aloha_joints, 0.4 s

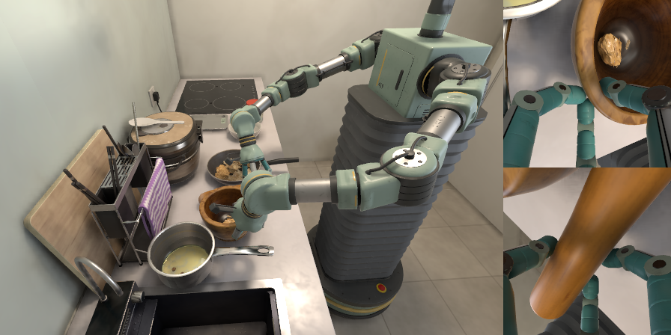R joints 72 -3 -91 40 -87 77 -75, 549 133 68, -22 54 -81, -13 -84 -53, 41, tips 0 -41 147, 17 14 143, -17 15 143. L joints 75 48 -88 62 -94 73 -77, 618 340 98, 19 -38 -91, 40 -82 42, 11, tips 0 22 146, 7 -6 142, -7 -6 141. Torso joints 482. Camera 622 831 689, -5 -79 -61, -100 7 0
[1.308, 0.833, -1.529, 1.086, -1.649, 1.273, -1.340, 0.08, 0.000, 0.022, 0.146, 0.007, -0.006, 0.142, -0.007, -0.006, 0.141, 1.257, -0.053, -1.588, 0.707, -1.527, 1.347, -1.308, 0.29, 0.000, -0.041, 0.147, 0.017, 0.014, 0.143, -0.017, 0.015, 0.143, 0.482]

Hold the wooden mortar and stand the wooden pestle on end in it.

[1.304, 0.831, -1.526, 1.081, -1.645, 1.269, -1.344, 0.00, 0.000, 0.004, 0.138, 0.011, 0.004, 0.141, -0.011, 0.003, 0.141, 1.161, 0.043, -1.415, 0.725, -1.353, 1.384, -1.432, 0.18, 0.000, -0.008, 0.135, 0.016, -0.007, 0.138, -0.016, -0.007, 0.137, 0.482]
